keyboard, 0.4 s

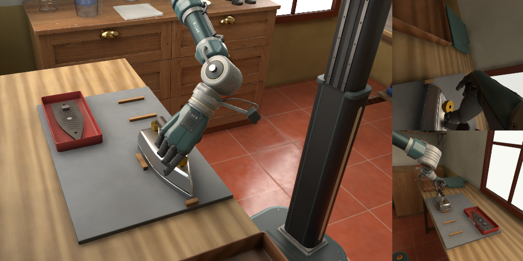R -22 573 719, -33 93 17, -42 2 -91, 42, tips 18 1 125, 15 73 125, 6 43 74, -10 40 66, -22 40 59. Base. Camera 669, 3 55 83, 100 -5 0

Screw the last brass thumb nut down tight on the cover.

> d16 f1 w22 x40 thumb -1 12 -4
